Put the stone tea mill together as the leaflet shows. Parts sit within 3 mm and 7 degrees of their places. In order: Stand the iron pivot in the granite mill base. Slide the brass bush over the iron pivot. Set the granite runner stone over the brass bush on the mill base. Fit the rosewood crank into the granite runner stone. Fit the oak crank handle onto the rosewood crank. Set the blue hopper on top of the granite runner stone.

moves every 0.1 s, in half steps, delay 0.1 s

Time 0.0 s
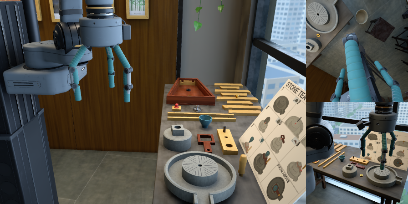C522 R470560417500600500492500400128e442458461

hold
B505500500
B516500500
B525500500
B524500500
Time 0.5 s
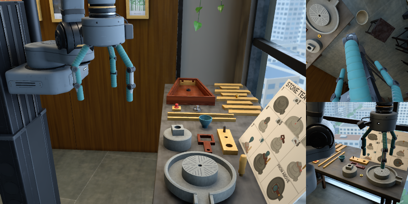C522 R473560416501600499492500400128e444458461

hold
hold
hold
hold
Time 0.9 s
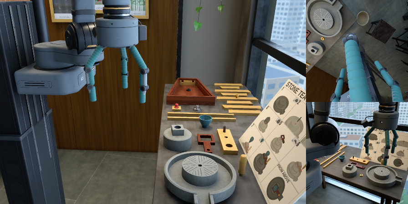C522 R479560416500600500492500400128e451458460

hold
hold
hold
hold
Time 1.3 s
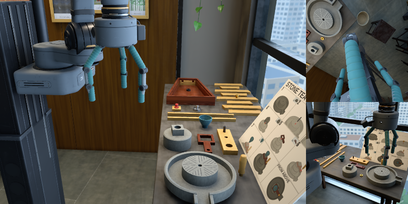C522 R479560416500600500492500400128e450458460

hold
hold
R509498507500500500460
R519498516500500500460
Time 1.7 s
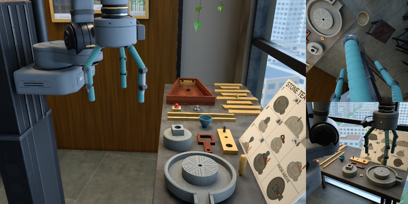C522 R479560416500600500492500400128e450458460

R540506532500500500460
R558518547500500500460
R571528559500500500460
R577534563500500500460
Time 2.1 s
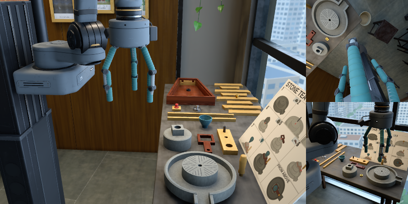C522 R488562424500600500492500400103e454458462

R578538565500500500460
R577538563500500500460
R577538563499500498460
R578540565499500498460
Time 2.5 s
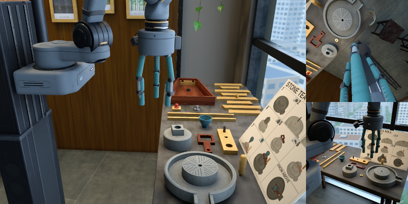C522 R505570438499600500492500400066e466460465

R577542563501500497468
R579542562
R578542560
R578542560
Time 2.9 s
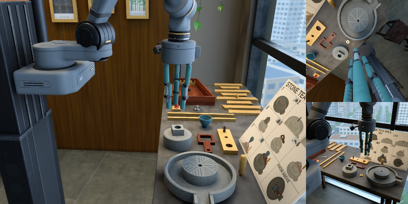C522 R522580452499600500492500400030e480465469

R579542562
R578542560
R578544560
R578546560
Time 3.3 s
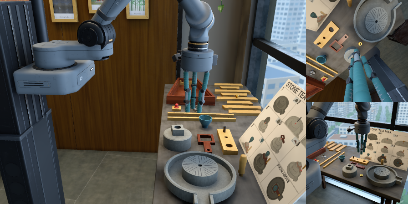C522 R538589466499600500492500400030e495473475

R578546560
R578544560
R577546559
R577546559
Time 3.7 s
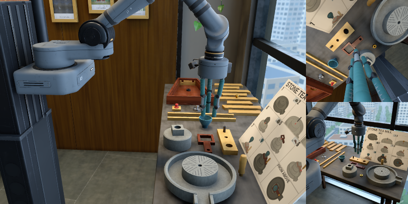C522 R554599479499600500492500400030e508486482

R576548559
R574548556499500498500
R565544548
R553536538
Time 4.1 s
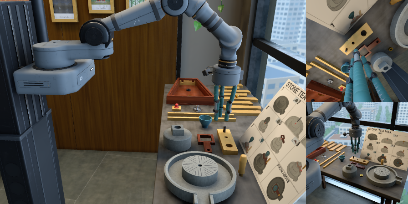C522 R570609492499600500492499400030e519503490

R536526523
R521518511
R510508503
R504502500
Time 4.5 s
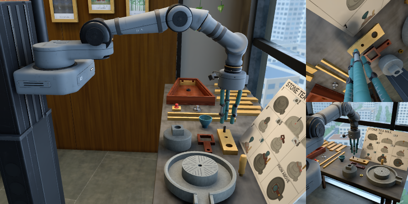C522 R576615497499600500492500400030e523516494

hold
hold
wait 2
R499506503
R496516508
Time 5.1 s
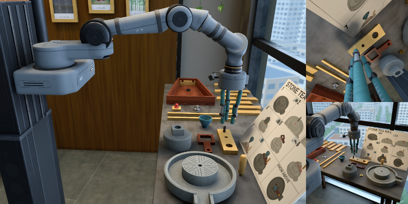C522 R576615497500600500492500400030e523516494

R496530512
R498538511
R500538506
R501532502
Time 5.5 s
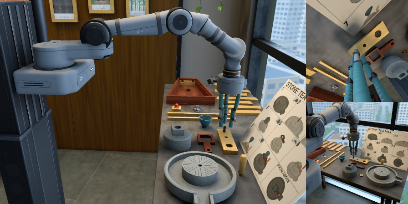C522 R575620499500600500492500400030e523520495

R500522500
R500512500
hold
hold
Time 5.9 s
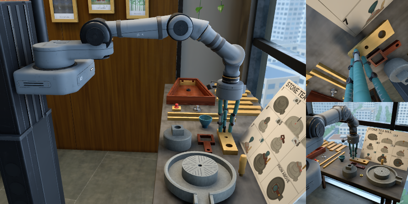C522 R575626499500600500492500400030e524524495

R500500500500500500470
hold
hold
hold
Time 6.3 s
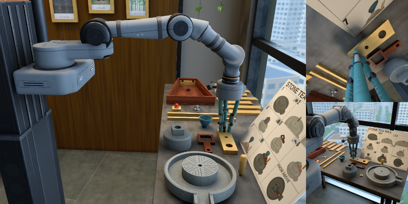C522 R575626499500600500492500400021e524524495

hold
hold
hold
hold
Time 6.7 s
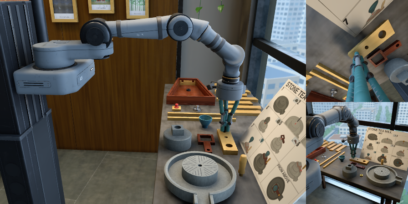C522 R575626499500600500492500400009e524524495

hold
hold
R500492500
R500482500
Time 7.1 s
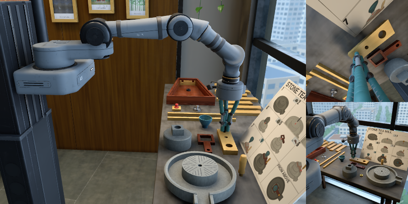C522 R575626499500600500492500400008e524524495

R500470500
R499460496
R489460483
R480466463
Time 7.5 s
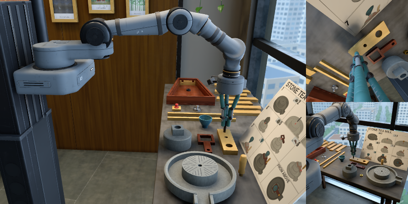C522 R575618498500600500492500400008e523516494

R468470437
R458470415
R452474405
R449478404
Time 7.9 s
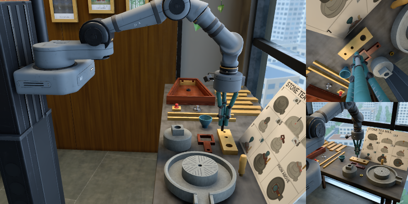C522 R568612484501600500492500400008e520506487

R449482404
R449484404
R449484404
R451486403
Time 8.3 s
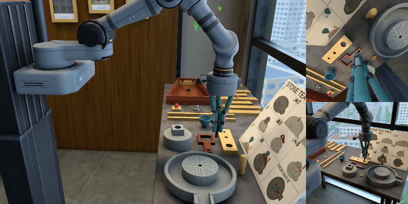C522 R557608463500600500492500400008e514496474

R451488403
R449490404
R449492404
R452494407
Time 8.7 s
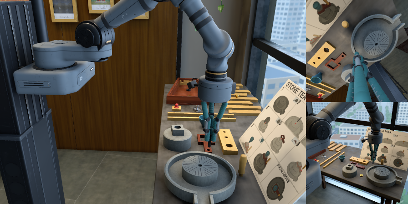C522 R547606442500600500492500400008e508491460

R458498417
R467502433
R477506455
R486508475
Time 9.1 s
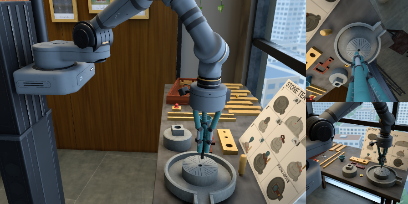C522 R539606425500600500492500400008e503490447

R494506489500500500500
hold
hold
hold
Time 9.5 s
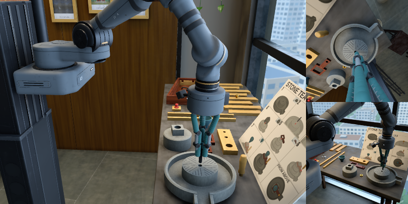C522 R537607423500600500492500400008e502491444

R501500502
R502504506
R503508507
R502510506
R501510502
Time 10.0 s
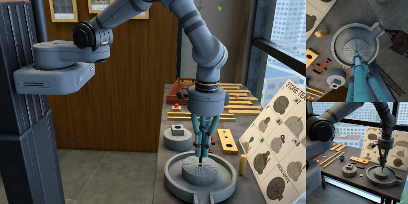C522 R538608424500600500492500400008e503491445

R498510501
R498510501
R500510500
R502510499
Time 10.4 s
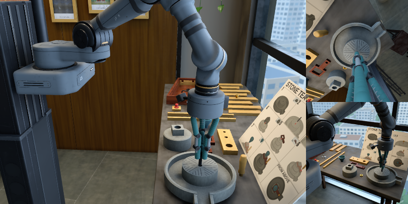C522 R538610425500600500492500400008e503492445

R500512500
R500512500
R500510500
R500510500
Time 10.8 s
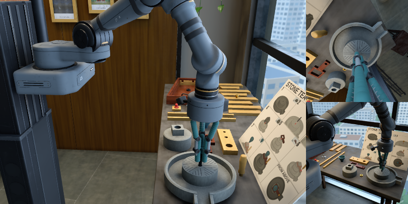C522 R538612424500600500492500400008e504494444

R500510500
R500510500
R500510500
R500508500
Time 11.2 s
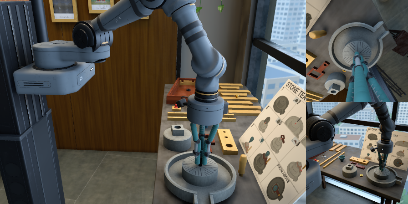C522 R538615424500600500492500400008e505495444

hold
hold
R500502500500500500519
hold
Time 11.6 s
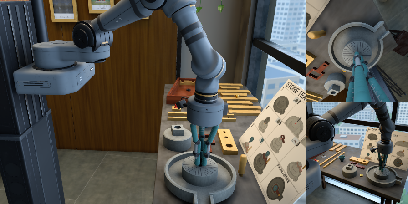C522 R538615425500600500492500400008e505496444

hold
hold
hold
hold
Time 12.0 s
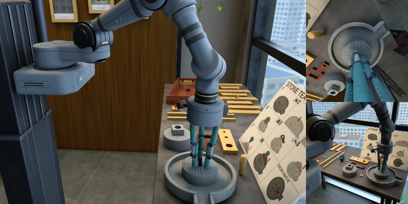C522 R538616425500600500492500400028e505496444

R500498500
R500492500
R500482500
R500470500
R499464503500498500500
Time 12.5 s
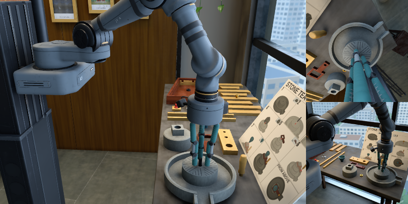C522 R538613425500600500492500400027e504494444

R496464517500490500500
R490470536500482500500
R483482564500472500500
R478496585501464502500
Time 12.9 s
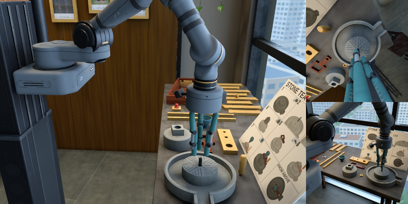C522 R537606428500600500499500400028e502488448

R475510593501462502500
R477524592500462500500
R477538586500462500500
R480548573501462502500
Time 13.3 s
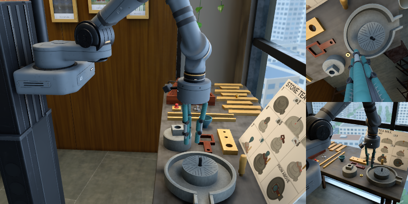C522 R532608447501600499526499403028e502484459

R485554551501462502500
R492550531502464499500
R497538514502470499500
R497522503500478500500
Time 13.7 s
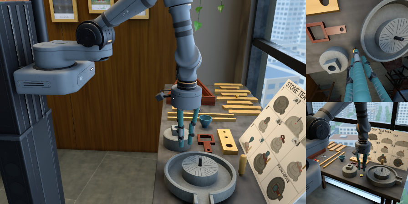C522 R528619459500600500552499414028e508489465

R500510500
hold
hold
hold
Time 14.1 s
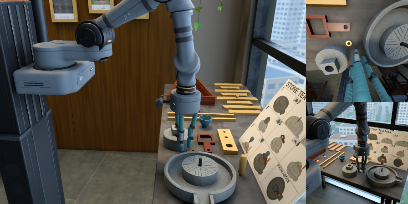C522 R528622459500600499560499420028e510492464

hold
R500498500500502500509
R500486500500512500500
R501472502500528500500
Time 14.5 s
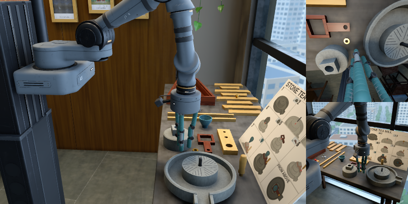C522 R528621459500600500559499419032e509491465

R514456510500544500500
R531450520500556500500
R547466529501562502500
R552494532501564502500
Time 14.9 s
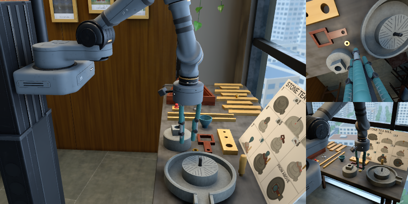C522 R531613461501600500533500406037e507486468

R543530524500564500500
R530552517499562498500
R514548508499550498500
R505532502499536498500
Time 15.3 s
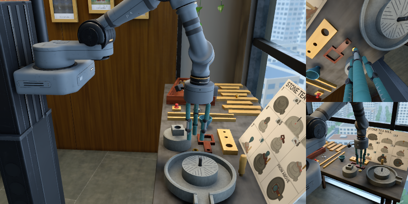C522 R540618467499600500486500401036e512492473

R500514500499520498500
R500504500
hold
hold
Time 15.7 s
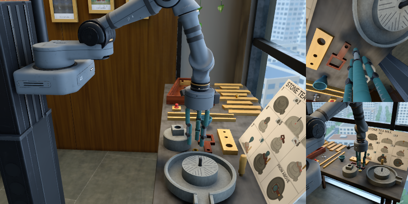C522 R541622467500600500469500405037e513496474

R500508500
R501516502
R501526502
R503534503
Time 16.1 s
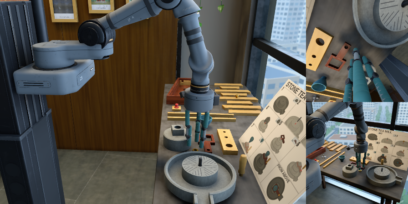C522 R541625467500600500470500405037e515498473

R501534502
R500526500
R500518500
R500510500
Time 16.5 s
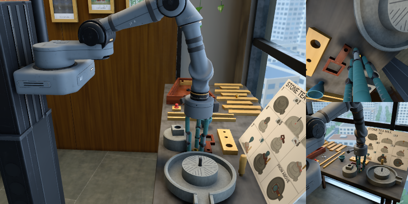C522 R541631468500600500470500405036e517503473

R500504500
hold
hold
R500500500500500500478
hold
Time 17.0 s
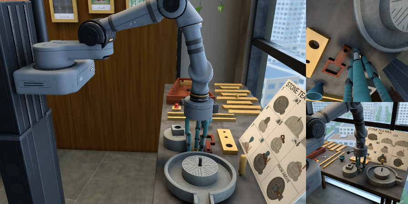C522 R541631468500600500470500405036e517504473

hold
hold
hold
hold
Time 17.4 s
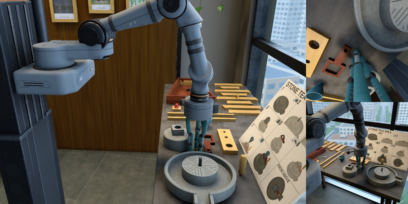C522 R541632468500600500470500405021e517504473

hold
R500500500500500500493
R500500500500500500504
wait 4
R500488500
R499474498
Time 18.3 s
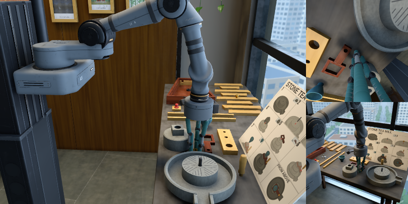C522 R541631468500600500470500405020e517503473

R499454492
R497438480e473456495
R496430455e466452478
R494430432e464456462
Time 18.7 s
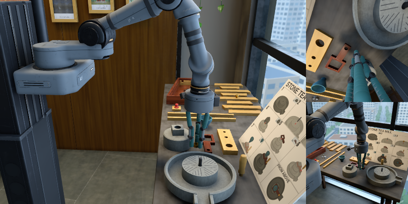C522 R541622465501600500470500405020e513496473

R492438409
R493450400
R491464397
R491474397
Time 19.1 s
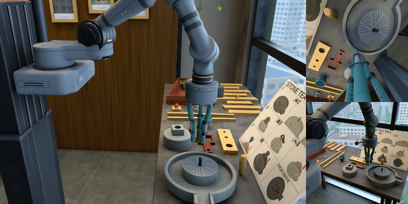C522 R539609448501600500470500405020e506488462

R491486407
R495496423
R496506450
R498510473
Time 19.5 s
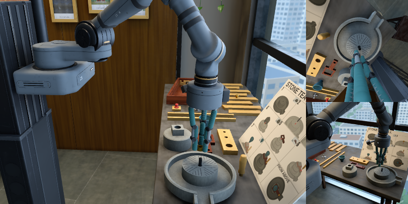C522 R538605428500600500470500405020e502489449

R500508489
hold
R500500500
hold
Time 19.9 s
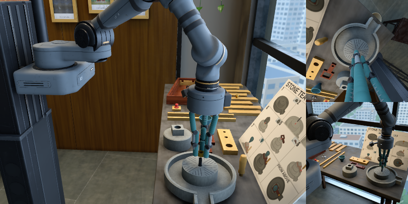C522 R538607424500600500470500405020e502491446

hold
R500504500
R500508500
R500512500
R501512502
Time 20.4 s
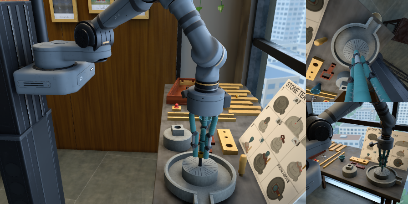C522 R538608424500600500470500405020e503492446

R501510502
R500510500
R500510500
R500510500
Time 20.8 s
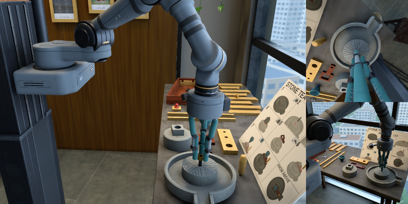C522 R538610425500600500470500405020e503493446

R500510500
R500510500
R500510500
R500510500
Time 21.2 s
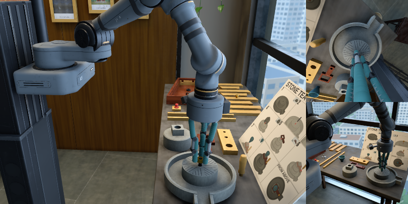C522 R538613425500600500470500405020e504494445

R500510500
R500510500
R500510500
R500510500
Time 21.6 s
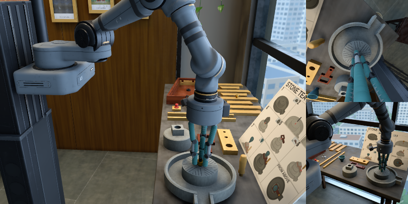C522 R538615424500600500470500405020e505496445

R500508500
hold
R500502500
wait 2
R500502500500500500518
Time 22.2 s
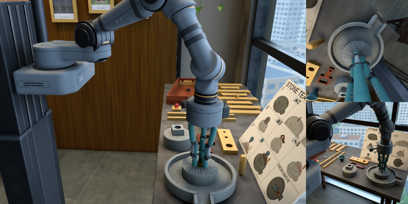C522 R538616424500600500470500405020e505497445

hold
hold
hold
hold
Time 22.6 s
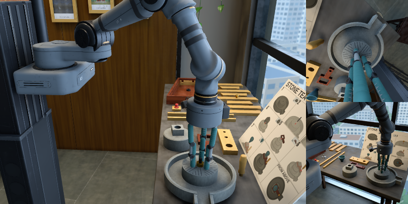C522 R538616424500600500470500405037e505497445

hold
hold
R500496500
R500488500
R500480500
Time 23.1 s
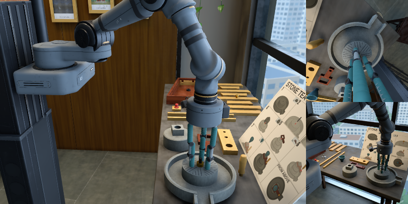C522 R538615425500600500470500405038e505496445

R498466507
R496452518
R491448544500500500540
R484458577500500500540
